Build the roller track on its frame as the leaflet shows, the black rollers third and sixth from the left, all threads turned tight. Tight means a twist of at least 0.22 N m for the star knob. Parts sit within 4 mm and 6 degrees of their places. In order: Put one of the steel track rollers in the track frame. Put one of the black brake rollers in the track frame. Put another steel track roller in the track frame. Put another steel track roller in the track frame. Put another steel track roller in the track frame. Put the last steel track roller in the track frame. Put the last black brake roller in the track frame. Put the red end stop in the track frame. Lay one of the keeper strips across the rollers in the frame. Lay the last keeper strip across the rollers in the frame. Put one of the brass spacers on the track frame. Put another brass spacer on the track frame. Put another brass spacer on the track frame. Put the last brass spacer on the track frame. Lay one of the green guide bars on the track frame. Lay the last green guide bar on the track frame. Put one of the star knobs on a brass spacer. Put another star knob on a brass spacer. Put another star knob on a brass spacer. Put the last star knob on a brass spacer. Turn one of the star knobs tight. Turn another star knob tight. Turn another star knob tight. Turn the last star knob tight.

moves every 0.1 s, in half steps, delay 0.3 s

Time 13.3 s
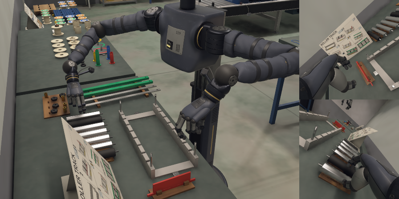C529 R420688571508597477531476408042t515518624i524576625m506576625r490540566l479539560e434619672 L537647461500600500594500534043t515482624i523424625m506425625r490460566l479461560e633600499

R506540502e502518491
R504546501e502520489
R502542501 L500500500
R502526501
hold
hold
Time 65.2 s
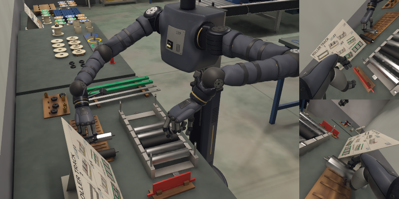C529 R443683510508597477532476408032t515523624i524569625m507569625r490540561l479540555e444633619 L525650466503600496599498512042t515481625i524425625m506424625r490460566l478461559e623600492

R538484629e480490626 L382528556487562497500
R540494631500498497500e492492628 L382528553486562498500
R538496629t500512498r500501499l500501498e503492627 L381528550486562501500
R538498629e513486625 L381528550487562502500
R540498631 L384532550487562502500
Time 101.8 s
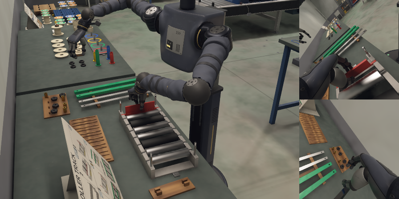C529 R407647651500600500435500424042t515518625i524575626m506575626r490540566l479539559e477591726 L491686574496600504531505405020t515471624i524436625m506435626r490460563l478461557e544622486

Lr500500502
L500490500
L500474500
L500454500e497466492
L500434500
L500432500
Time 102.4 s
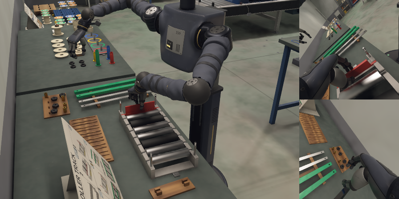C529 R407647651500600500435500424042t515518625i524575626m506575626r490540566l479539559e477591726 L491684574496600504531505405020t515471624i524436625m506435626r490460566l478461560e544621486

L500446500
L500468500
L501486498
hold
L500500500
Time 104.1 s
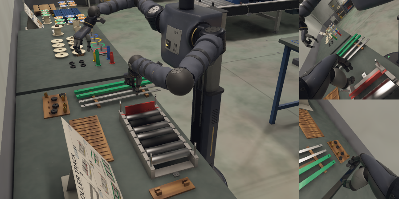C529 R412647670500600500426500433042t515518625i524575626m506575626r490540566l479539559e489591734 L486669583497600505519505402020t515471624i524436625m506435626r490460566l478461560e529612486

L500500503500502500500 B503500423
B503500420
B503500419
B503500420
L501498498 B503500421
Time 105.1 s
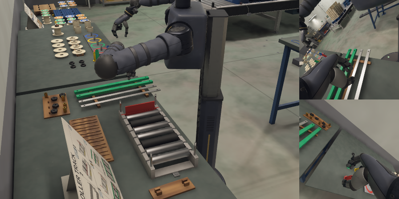C529 R462647739500600500401500483042t515518625i524575626m506575626r490540566l479539559e561591752 L478669626500600506463505407020t515471624i524436625m506435626r490460566l478461560e463612521

B502501460
L500500497 B502501470
R497500497 B501501480
B501501490
R497498497500498500500 L500500497500498500500 B497501495
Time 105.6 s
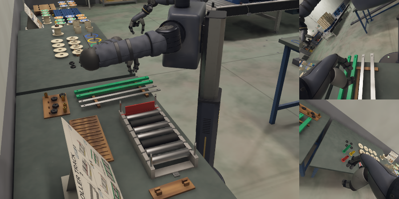C529 R486647755500600500400500502042t515518625i524575626m506575626r490540566l479539559e588591748 L481669641501600506446505416020t515471624i524436625m506435626r490460566l478461560e445612542

B488501489
R503498500 B476501480
L510496501 B465501474
R514496499 B455501468
B447502459
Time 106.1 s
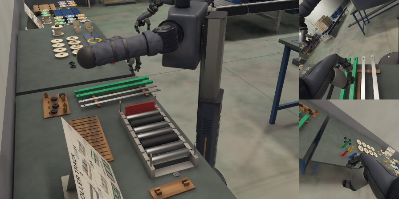C529 R497648758500600500400501508042t515518625i524575626m506575626r490540566l479539559e598591745 L484669644502600506441506419020t515471624i524436625m506435626r490460566l478461560e442612548

B441502452
L501500498 B437502448
R503498497 B435502444
B435502442
B437502443
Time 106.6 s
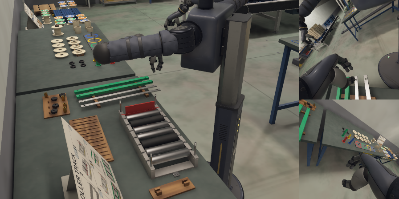C529 R549648755500600500403500525042t515518625i524575626m506575626r490540566l479539559e642591727 L517669645502600505428505430020t515471624i524436625m506435626r490460566l478461560e456612558

B442502447
R496500499 B449502452
B457501459
B466500469
B476500479
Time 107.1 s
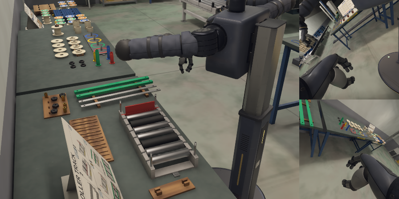C529 R611647738499600500411499545042t515518625i524575626m506575626r490540566l479539559e696591691 L556669638503600505415505447020t515471624i524436625m506435626r490460566l478461560e478612567

R493502502 B488500488
R492502503 L493502502
hold
hold
hold
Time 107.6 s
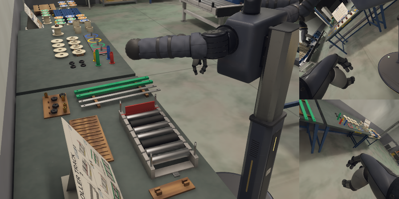C529 R634647728499600500415499553042t515518625i524575626m506575626r490540566l479539559e718591670 L571668633503600505411505455020t515471624i524436625m506435626r490460566l478461560e488612569

hold
hold
hold
hold
hold
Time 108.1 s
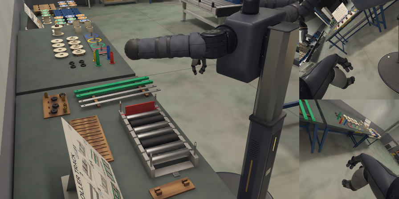C529 R633647728500600500415500553042t515518625i524575626m506575626r490540566l479539559e718591670 L570669634504600504411505455020t515471624i524436625m506435626r490460566l478461560e488612569

R498500496t500503500i500499500m500498500 L497500497
R480502483500504500500t500507500i500494500m500494500 L477500493500494500500t500505500i500495500m500496500
R454508468500506500500 L450500491500486500500
R421512447500510500500t500506499i500497500m500497499 L414500483500476500500t500504500
R399516430500514500500t500501500i500499500m500499500 L387500478499468502500
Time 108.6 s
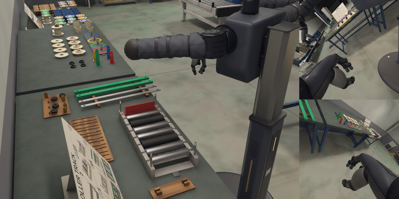C529 R633648728500600500415500553040t515519625i524574626m506574626r490540566l479539559e718591670 L569669634504600504411505455020t515471624i524436625m506435626r490460566l478461560e488612569

R389518424500516500500 L374500474497464500500
R389518424500518500500t500499500m500499500 L371500472497464500500e501480392
R389518424500518500500 L371500475499464502500
R389518424500518500500 L369498476499464502500
R389520424500516500500e359578573 L368500475497462500500
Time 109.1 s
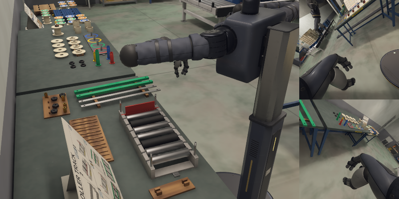C529 R609652711500600500422500563030t515525625i524569626m506570626r490540566l479539559e710598681 L542669628503600504426505433029t515475624i524431625m506431626r490460566l478461560e485610545

R387520422500516500500e339570559 L368500475497462500500
R386518421500516500500e323564539 L369500473499464502500
R387518420500516500500e320560518 L371500475499464502500
R388520421500516500500e321548495 L371500475499462502500
R388520421501516498500e328540477 L371500475499464502500
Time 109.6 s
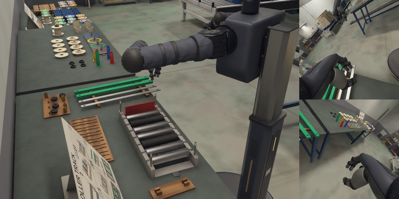C529 R579657691500600500433500574029t515525625i524569626m506569625r490540566l479539559e675618701 L506669621501600503454503411029t515475624i524431625m506431626r490460566l478461560e489606523

R388518421500516500500e339530460 L371500475499464502500
R388520421500516500500e349524445 L371500475497462500500
R388520421502516501500e361516434 L371498475497462500500
R390522419502516501500e369486434 L371498475499464502500
R393532422500514500500e380454437 L371500475499464502500
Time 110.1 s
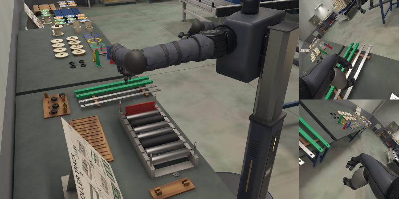C529 R548662669500600499446500584029t515525625i524569626m506569625r490540566l479539559e628631699 L471669614500600502487502401029t515475624i524431625m506431626r490460566l478461560e491605516

R400548429499514502500e396458433 L371502475499464502500
R421576444499512502500e429502430 L374514477499464502500
R445598463499508502500e459532438 L381532478499466502500
R473592482e487546457 L407566485499472502500
R491568495e504542477 L437590493499482502500
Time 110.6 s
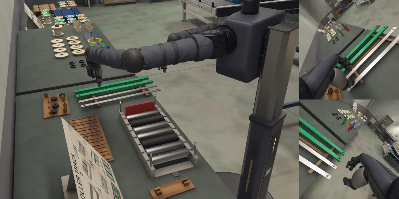C529 R519672649500600500458500591029t515525625i524569626m506569625r490540566l479539559e594626680 L435669606500600501521501402029t515475624i524431625m506431626r490460566l478461560e489606522

R500538500 L469586496499490502500
L490564499
L500534500
L503512500
hold
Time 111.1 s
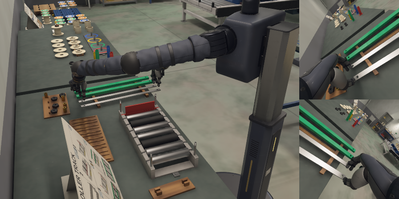C529 R514690645500600500461500592029t515525625i524569626m506569625r490540566l479539559e589635670 L416689603501600500540500408029t515475624i524431625m506431626r490460566l478461560e487617539

hold
hold
hold
R503500500
hold
hold
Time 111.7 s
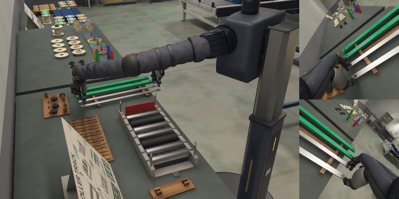C529 R514690645500600500460500592029t515525625i524569626m506569625r490540566l479539559e589635670 L416690603500600500539500408029t515475624i524431625m506431626r490460566l478461560e487618540

R501500498
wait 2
R501516493 L500516497
R501534487 L500532494
R501542490 L501542496
R500538497 L500540497
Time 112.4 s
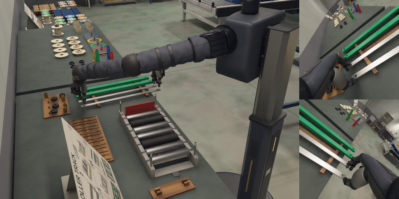C529 R514690645500600500460500592029t515525625i524569626m506569625r490540566l479539559e590635670 L416691602500600500539500408029t515475624i524431625m506431626r490460566l478461560e487618540

R500524500 L500524500
L502506501
hold
hold
hold
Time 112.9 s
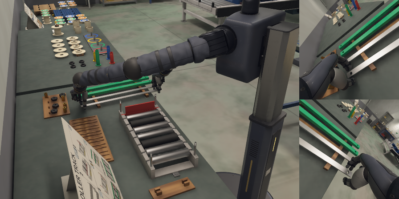C529 R514699643500600500460500592029t515525625i524569626m506569625r490540566l479539559e590640667 L416699602500600500539500408029t515475624i524431625m506431626r490460566l478461560e488623543

hold
Rt500506500i500494500m500495500 Lt500494500i499505500m500506500
hold
Ri500494500m500495500 Lt500494500i500506500m500506500
Rt500505500i500494500m500495500 Lt500495500i500505500m500506500
Rt500505500i500494500m500495500 Lt500495500i500505500m500506499
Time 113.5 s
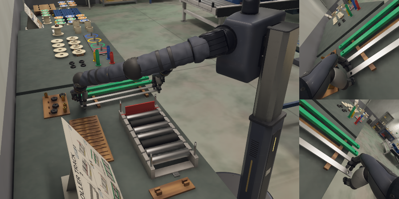C529 R514699643500600500460500592024t515527625i524566626m506566625r490540566l479539559e590640667 L416699602500600500539500408024t515473625i524433626m506434626r490460566l478461560e488623543

Rt500502500i500499500m500495500 Lt500500499i500506500m500501499
Rt500504499i499497499m500499499 Lt500497499i500502500m500503499
Rt500509497i499495498m500498498r500501498l500501499 Lt501492498i499502499m500505498r500500499l501500499
Rt501513496i499493498m500496498r500500497l501500497 Lt501486497i499503498m500506498r500500497l501500497
Rm499495498l501501497 Lt501486496i499505498
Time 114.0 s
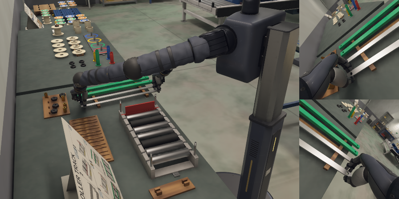C529 R514699643500600500460500592015t515531625i524561626m506561626r490540566l479539559e590640667 L416699602500600500539500408015t515470625i524440626m506439626r490460566l478461560e488623543

R500484500t501512496i499492498m499494498r500500497 L500484500t501486496m499507497r500500497
R500454500r500500497l501500498 L500454500t501487496i499506498r500500497l501499497
R500416500l500500498e490462518 L500416500e490446462
R502382501r500500497l500500498e483440522 L503380500r500500497e490430457
R503380500e480424523 L503378500r500500497l500500498e495438463
R503404500r500501497l500501498e481426518 L503404500500500500500
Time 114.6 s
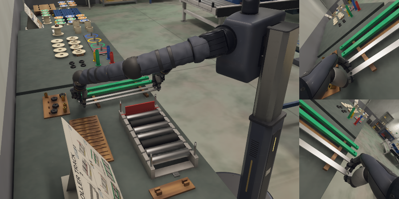C529 R514695643500600500460500592013t515532624i524561626m506561625r490540562l479540556e590638668 L416695602500600500539500408013t515468624i524439625m506440626r490460562l479461556e488621541

R500442500e488448511 L500442500r500499497l500500498
R499476502 L499476502
Rm500495498r499501498l500501498
Lr499499499l500499499
hold
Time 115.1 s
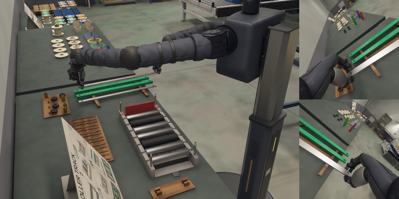C529 R514668643499600500460500592013t515532624i524560626m506561625r490541558l479541553e586621673 L417669602500600500539500408013t515468624i523440625m506440626r490460558l479460552e486607533

Rr500502499
Lr500498499l500499499
L501498498
L503498500
hold
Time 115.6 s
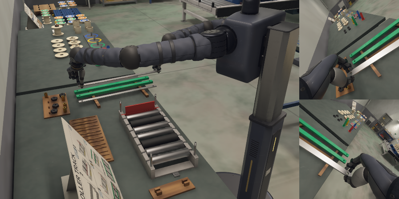C529 R514668643500600500460500592013t515532624i524560626m506561625r490542556l478541551e586621673 L416669602500600500539500408013t515468624i523440625m506440626r490459556l478459551e486607533

hold
hold
B497500503
B488500514
B476499529
R504494490 L505494488 B464499543
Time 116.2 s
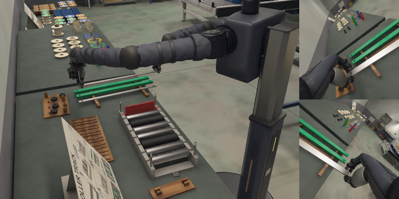C529 R514669643500600500460500592013t515532624i524560626m506561625r490543556l478541551e586621673 L417668602500600500539500408013t515468624i523440625m506440626r490457556l478458551e486607532

R506492484 L507492483 B454498554
B446497564
R507494495502500501500 L508494494 B441496570
R503498500 B439496570
L502498504 B440496569
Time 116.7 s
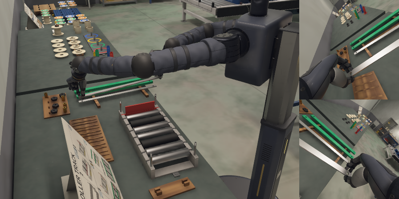C529 R516669620500600499450501586013t515532624i524560626m506561625r490543556l478541551e584621658 L425669567500600500550499414013t515468624i523440625m506440626r490457556l478458551e503607506

B444497565
B451497557
B460498546
R498502506 B471499533
R495502509 L494502510 B484499518
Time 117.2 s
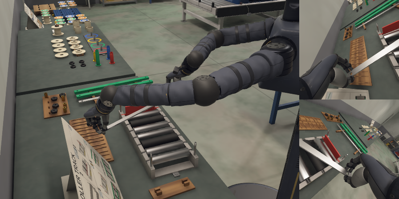C529 R534668570500600500429500570013t515532624i524560626m506561625r490543556l478541551e588621625 L459669494500600500571500430013t515468624i523440625m506440626r490457556l478458551e550607457

L492502512
R492504509 L491504511
hold
hold
R507496495 L507496495
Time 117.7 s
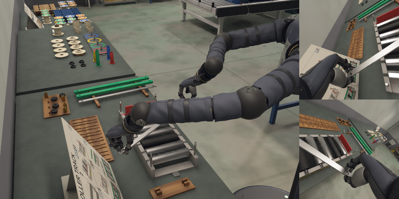C529 R545668551499600500422499562013t515532624i524560626m506561625r490543556l478541551e593621612 L479668469500600500578501438013t515468624i523440625m506440626r490457556l478458551e572607441

hold
hold
hold
hold
Rt502512497i498492497
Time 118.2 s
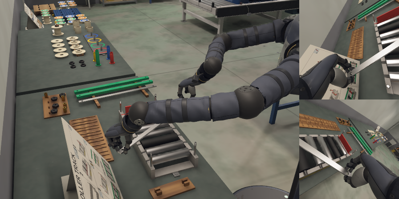C529 R544668552500600500422500562013t515532624i524560626m506561625r490543556l478541551e593621612 L478668469500600500578500438013t515468624i523440625m506440626r490457556l478458551e572607441

R498498511500494500500 L513498498500494500500
R487498533500484500500 L537498498500484500500
R477498554500474500500 L557498499500474500500
R474498560500470500500 L568496501500470500500
R471498560499468502500 L573498505500468500500
